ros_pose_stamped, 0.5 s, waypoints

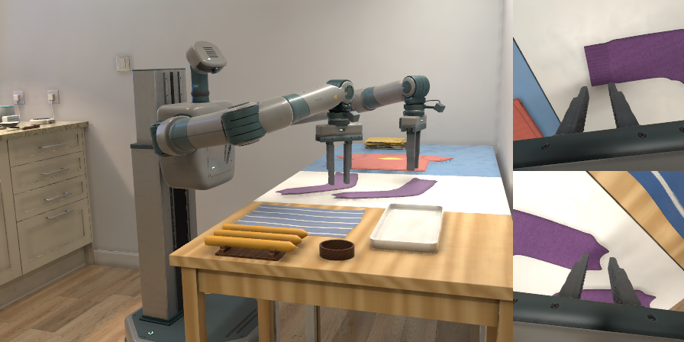R 611 -156 853, -1 0 -100, -79 -61 1, 36. L 772 139 853, -2 -1 -100, -11 -99 1, 36. Base. Camera 1095 -1723 1183, -43 89 -18, 90 43 -3
right_pose: {position: {x: 0.6109, y: -0.1563, z: 0.8528}, orientation: {x: 0.898, y: -0.441, z: -0.003, w: 0.003}}
right_gripper: {position: 0.0363}
left_pose: {position: {x: 0.7722, y: 0.1395, z: 0.8526}, orientation: {x: 0.998, y: -0.054, z: -0.009, w: 0.004}}
left_gripper: {position: 0.0360}
base: {forward: 0.0000, left: 0.0000, turn_left: 0.000}

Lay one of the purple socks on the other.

right_pose: {position: {x: 0.6274, y: -0.1395, z: 0.8511}, orientation: {x: 0.853, y: -0.521, z: -0.002, w: 0.004}}
left_pose: {position: {x: 0.8061, y: 0.1255, z: 0.8517}, orientation: {x: 0.998, y: -0.059, z: 0.000, w: -0.001}}
